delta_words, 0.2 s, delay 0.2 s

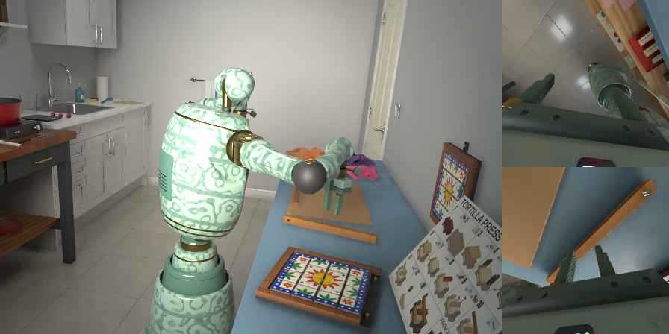R 315 488 1299, 1 100 -1, 56 -1 -83, 36. L -34 403 1934, 0 100 0, 44 0 -90, 110. Base. Camera 569, 2 26 96, 100 -7 0

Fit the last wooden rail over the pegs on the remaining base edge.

R left 5 up 2 away 101 ccw 11 L right 0 tipaway 0 B500500500
